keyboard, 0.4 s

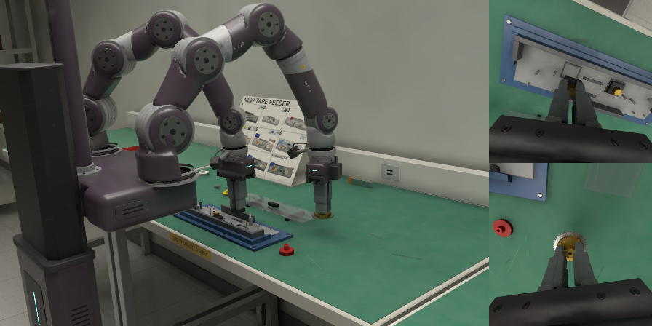R 169 447 1287, 0 100 0, 53 0 85, 15. L -46 447 1360, -1 100 0, -74 -1 67, 12. Base. Camera 527, -2 24 97, 100 6 0

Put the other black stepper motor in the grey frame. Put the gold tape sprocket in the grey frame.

R> x15 L> a3 f14 s3 x11
